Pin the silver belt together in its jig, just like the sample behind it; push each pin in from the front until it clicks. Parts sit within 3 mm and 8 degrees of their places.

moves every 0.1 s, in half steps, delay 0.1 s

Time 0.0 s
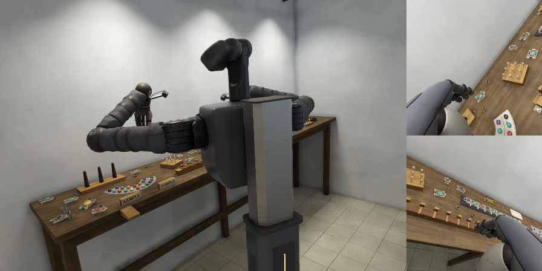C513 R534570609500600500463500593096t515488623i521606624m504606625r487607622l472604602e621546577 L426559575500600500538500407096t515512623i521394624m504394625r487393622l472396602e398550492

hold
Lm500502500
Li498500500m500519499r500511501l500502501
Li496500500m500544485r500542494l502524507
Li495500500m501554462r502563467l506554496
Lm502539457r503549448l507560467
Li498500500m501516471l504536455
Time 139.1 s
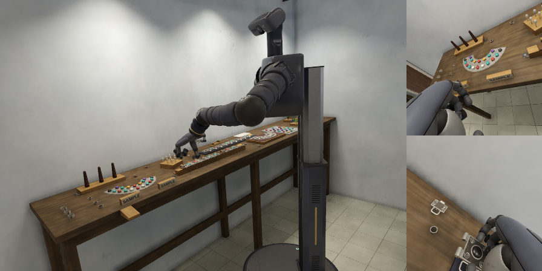C513 R489609683499600500432500573023t516521607i517573608m507545563r490542556l478541551e580554699 L475589530500600500595500468028t516483607i517423608m506456574r490460566l479461560e533529450

R585502423e539496505
R586502425500498498500
R586502425
R580512430
R571526437
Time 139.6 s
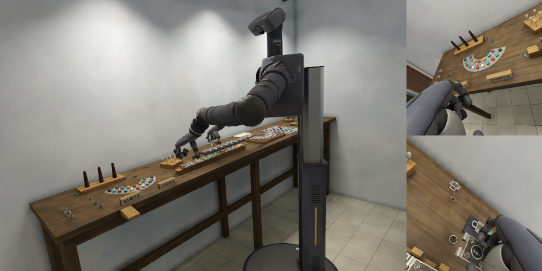C513 R512610663500600500431500573023t516521607i517573608m507545563r490543556l478542551e590555699 L475589530500600500595500468028t516483607i517423608m506456574r490460566l479461560e533529450

R547542458
R522550481
R505536495
hold
hold
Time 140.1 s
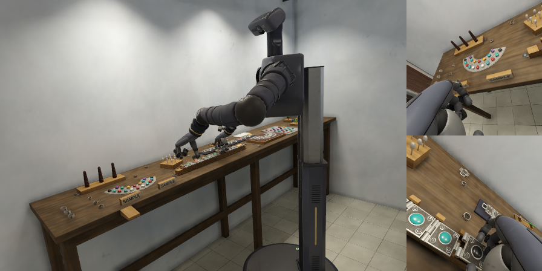C513 R518619658500600500431500573023t516521607i517573608m507545563r490543556l478542551e593559695 L474589530500600500595500468028t516483607i517423608m506456574r490460566l479461560e533529450

hold
hold
hold
hold
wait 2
R500506500500498502500
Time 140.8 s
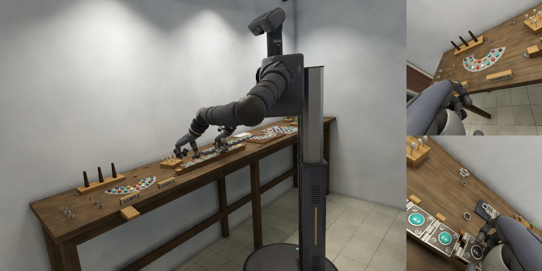C513 R518619658500600500431500573023t516521607i517573608m507545563r490543556l478542551e593559695 L475589530500600500595500468028t516483607i517423608m506456574r490460566l479461560e533529450

R500512500498496504500
R500514500
R500512500e498498502
R500512498500500502500
R500510500
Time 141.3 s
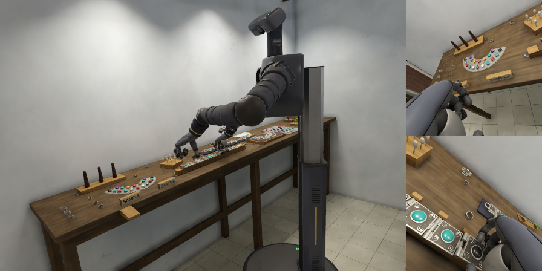C513 R518623657498600499430499571023t516521607i517573608m507545563r490543556l478542551e594559695 L475589530500600500595500468028t516483607i517423608m506456574r490460566l479461560e533529450

R500510500
R500508500
hold
hold
hold
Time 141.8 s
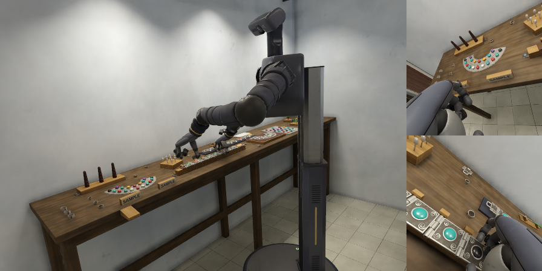C513 R518624658498600500430499571023t516521607i517573607m507545563r490543556l478542551e594560695 L475589530500600500595500468028t516483607i517423608m506456574r490460566l479461560e533529450

hold
Rt501505499i501495499
Rt500502500i500498500
Rt500499500i500501500
Rt500498500i500502500
Rt499497500i500503499
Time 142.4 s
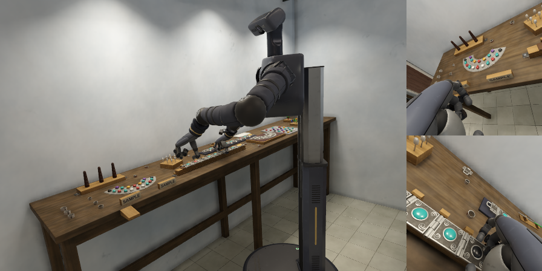C513 R518624657498600499430499571026t516519607i516574608m507545563r490543556l478542551e594560695 L475589530500600500595500468028t516483607i517423608m506456574r490460566l479461560e533529450

Rt499497500
Rm500500501r500500501l500500501
Rm500499505r500498504l500498504
R500496500t500499500i499502500m500498507r500499503l500499503
R500470500m500499507r500498506l501498505
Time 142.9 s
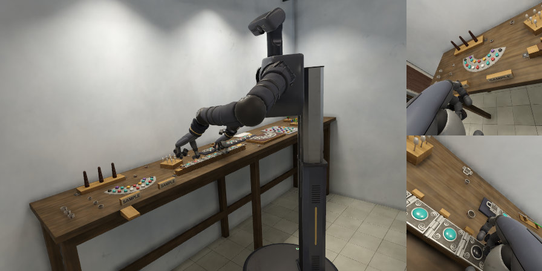C513 R518624657498600499430499571029t516516607i516577607m507543568r490542559l478541554e594560695 L475589530500600500595500468028t516483607i517423608m506456574r490460566l479461560e533529450

R492442503500496500500m500500506r500500504l500500503
R469434514504480500500r500500504l500500503
R446440521508464499500r500500502l500500502
R427462529510454499500r500500502
R417486534510448499500
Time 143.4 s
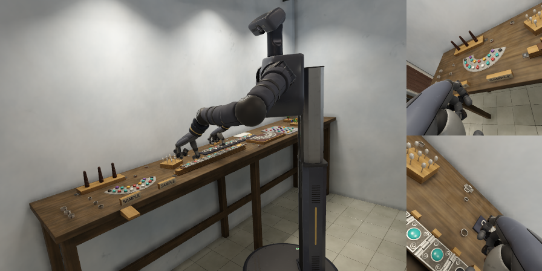C513 R508610662498600504415496553031t516516607i516578607m507543574r490541564l478540558e589551701 L475589530500600500595500468028t516483607i517423608m506456574r490460566l479461560e533529450

R414498535510444501500r500499501l501500501
R414500535512444501500r500499501
R414500535512444501500e463476511
R414502535510444501500l500499501
R414502535510444501500
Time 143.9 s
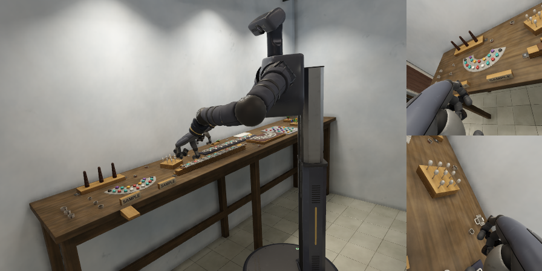C513 R482610672494599514400494498031t516516607i516578607m507543574r490540566l479539560e579545704 L475589530500600500595500468028t516483607i517423608m506456574r490460566l479461560e533529450

R416502534510444501500
R416500534510442501500
R416500534510444501500
R419500534510448503500e428484487
R425502531510452503500e429494478
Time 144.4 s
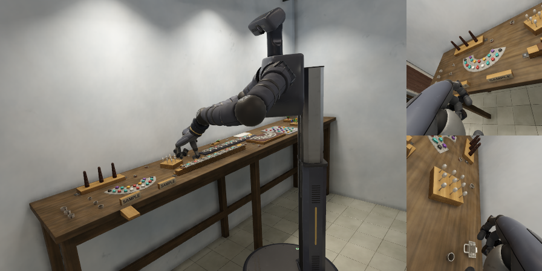C513 R461610681487598518411496454031t516516607i516578607m507543574r490540566l479539560e563541702 L475589530500600500595500468028t516483607i517423608m506456574r490460566l479461560e533530450

R431516530510454501500
R435540526510456501500
R450556518508466501500
R475562509504480502500
R493548505
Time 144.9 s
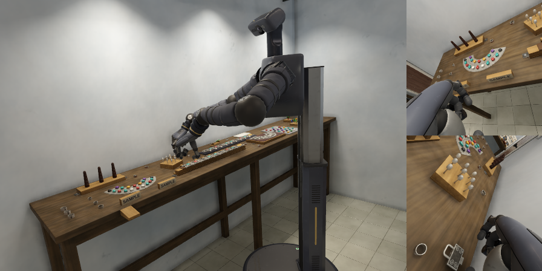C513 R446622686480596518432500427031t516516607i516578607m507543574r490540566l479539560e545548689 L474589530500600500595500468028t516483607i517423608m506456574r490460566l479461560e533530450

hold
R502504502
hold
hold
hold
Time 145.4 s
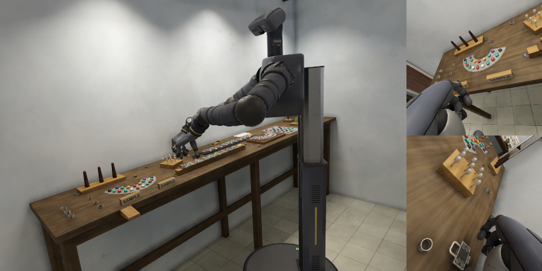C513 R446623687479596519431500427031t516516607i516578607m507543574r490540566l479539560e544550687 L475589530500600500595500468028t516483607i517423608m506456574r490460566l479461560e533530450

R500516502
R502532502
R502536500
R500528500
R500520500
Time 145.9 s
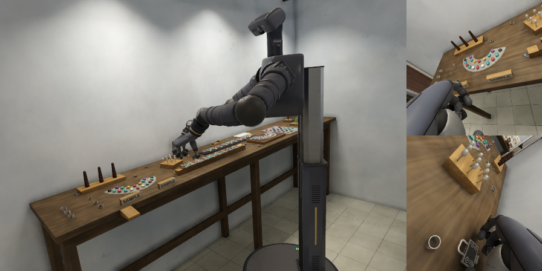C513 R446630687480596519431500427031t516516607i516578607m507543574r490540566l479539560e542553683 L475589530500600500595500468028t516483607i517423608m506456574r490460566l479461560e533530450

R500512500
R500506500
hold
hold
Rt501503500i501496501
Rt501505500i500495501
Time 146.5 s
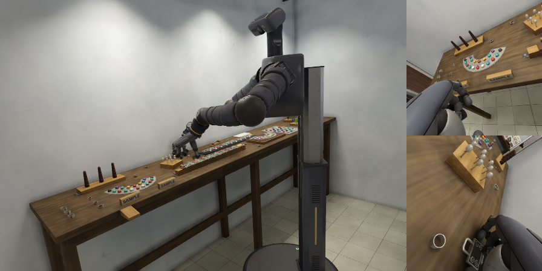C513 R446631687479596519431500427030t516516607i516578607m507543574r490540566l479539560e541553682 L475589530500600500595500468028t516483607i517423608m506456574r490460566l479461560e533530450

hold
Rt501504499i501495500
Rt500499500i500499500
Rt500501499i501497499m500500499r500500499l500500499
Rt500504499i501495498m500500497r500500497l501500497
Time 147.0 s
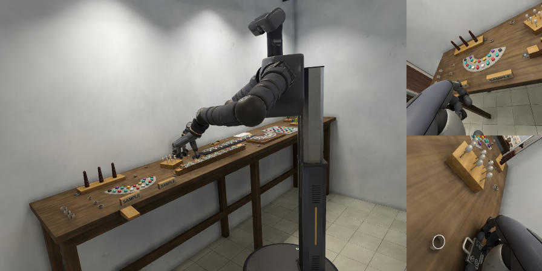C513 R446631687479596519431500427024t516519606i517574607m507543573r490540565l478539559e541553682 L475589530500600500595500468028t516483607i517423608m506456574r490460566l479461560e533530450

Rt500506498i501494498
Rt500505499m500500497r500500497l501501497
Rt500504500i500496500m500500497r500500497
Rt500502500i500498500m500500497r500500497l500500498
Rm500500497r500501498l500500498
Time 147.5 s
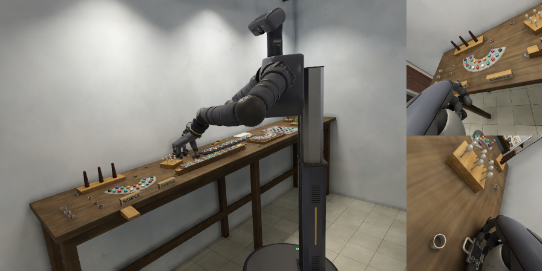C513 R447631687479596519431500427024t516520607i517573607m507544568r490540561l479540555e541553682 L475589530500600500595500468028t516483607i517423608m506456574r490460566l479461560e533530450

Rl500501498
hold
Rr499501499
R498486500
R500460500
R500432496500504500500
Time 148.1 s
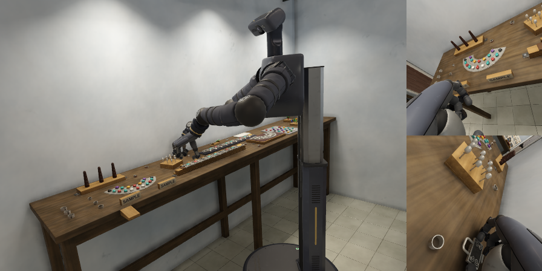C513 R446628687480596519431500427024t516520607i517573607m507544567r490541559l479541553e543552684 L474589530500600500595500468028t516483607i517423608m506456574r490460566l479461560e533530450

R502414484500510498500e529454553
R506420463500518498500
R509446444500528500500
R512466430500536500500t501503499i501496499e518488518
R511478422498542500500t501504499m500501498r500501499l500500499
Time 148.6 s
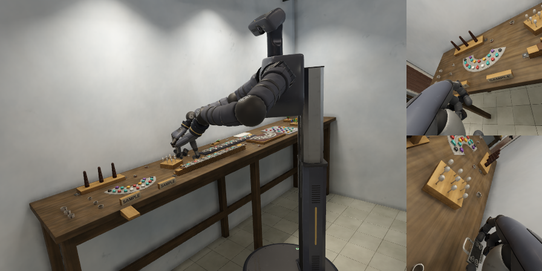C513 R449610674485596524416501445024t517520607i517573607m507544566r490541559l479541553e549543695 L475589530500600500595500468028t516483607i517423608m506456574r490460566l479461560e533530450

R510492418498544500500t501505499i501495499r500501498l500501498
R510498414500546500500i500494499m500501498r500501498
R509500408500552500500t500506499m500501498r500501498
R511500404500554500500t500507498i501493498
R510498402500554500500
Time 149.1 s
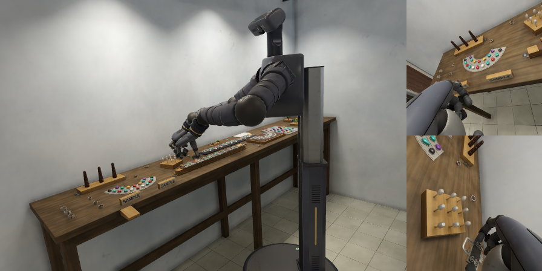C513 R452610650497596527401501488024t517520606i517573608m507545563r490543556l478542551e545552686 L475589530500600500595500468028t516483607i517423608m506456574r490460566l479461560e533530450

R512498402500556500500
R512498402502556502500
R512500402502554500500e450530403
R512502402502554500500
R513500404502554500500
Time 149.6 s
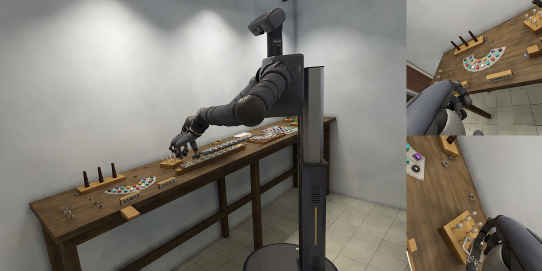C513 R455610626509596526406500533024t517521606i517573608m507545563r490543556l478542551e533562662 L475589530500600500595500468028t516483607i517423608m506456574r490460566l479461560e533530450

R515500404500552498500
R513506408500550500500t500504499i500495498
R512520416500546500500i500496499
R511534438500534500500t500503500m500499502r500500501l500500501e484494413
R506546467502518500500e488488453
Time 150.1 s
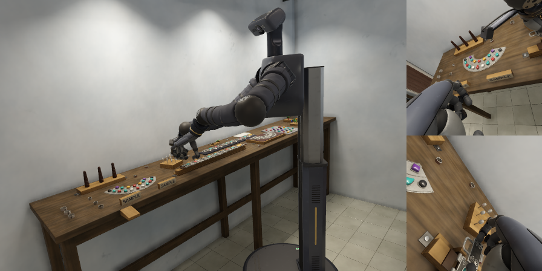C513 R459614603519596520428500570024t517521607i516573608m507545564r490543557l478542552e527564632 L475589530500600500595500468028t516483607i517423608m506456574r490460566l479461560e533530450

R501540490500508500500t500504499i501495498e492492481
Rt500505498i501494498m500500499
Rt500505499i501495499r500500499l501500499
Rt500503499i500496499m499500500r500499500l501500500
R502500500m500500502r500499501l501499501
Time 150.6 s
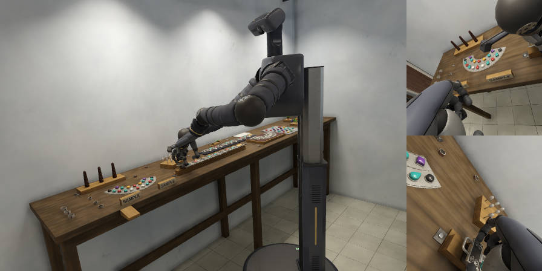C513 R459619601520596519431500572024t516520607i517573608m506544564r490542557l478542552e525563630 L475589530500600500595500468028t516483607i517423608m506456574r490460566l479461560e533530450

hold
Rr500500501l500499501
hold
R502502500
hold
R500500500
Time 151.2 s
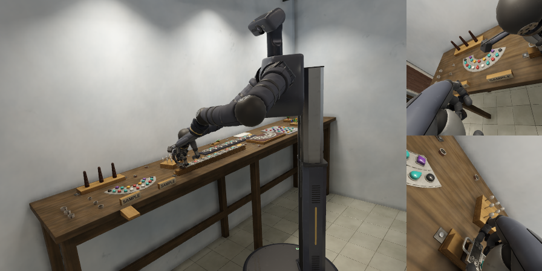C513 R460619601520596519431500572024t517520607i516573608m507545566r490542559l478540553e526563630 L475589530500600500595500468028t516483607i517423608m506456574r490460566l479461560e533530450

hold
R500500500
R500506502502498500500
R500512502502496502500e497496504
R502512502e495494505
R500510502e494494503
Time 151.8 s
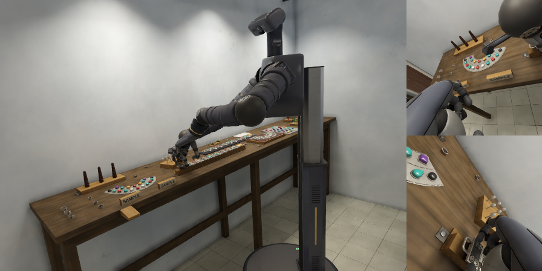C513 R460621602519596521430499571024t517520607i516573608m507545566r490542559l478540553e525563631 L475589530500600500595500468028t516483607i517423608m506456574r490460566l479461560e533529450

R500510500e494494501
R500510500e494494501
R500508500e494494501
R500508500e494494501
hold
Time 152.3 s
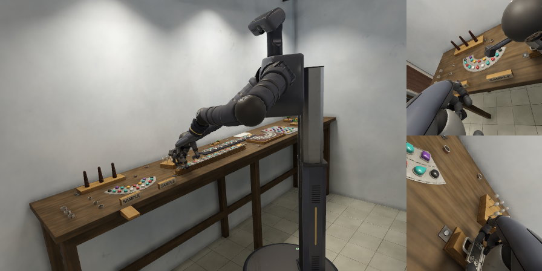C513 R460624602519596521430499571024t516520606i516573608m507545566r490542559l478540553e524561631 L475589530500600500595500468028t516483607i517423608m506456574r490460566l479461560e533529450

hold
Rt500502500i500497499m500500501r500500501l500500501
Rt500501500i500499500r500500501l500500501
Rt500499500i500501500m500500499r500500499l500500499
Rt499498500i500502500m500500499r500500499l500500499
Rt499497500i500503500
hold
R500496500m500500502r500500501l500500501
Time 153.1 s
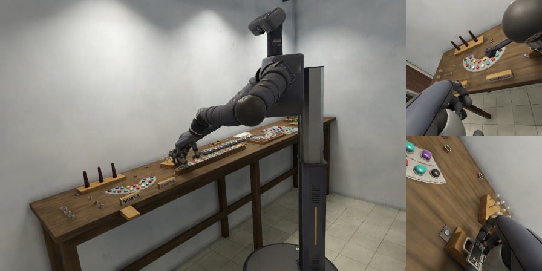C513 R460624602519596520430499571029t516517607i516577608m507544566r490542559l478540553e524561631 L475589530500600500595500468028t516483607i517423608m506456574r490460566l479461560e533529450

R500476500m500499505r500500502l501499504
R500452500m500500506
R500434500m500500505r500500502l501499504
R500428502m500500503r500500502l500500502
R500434500l500500502
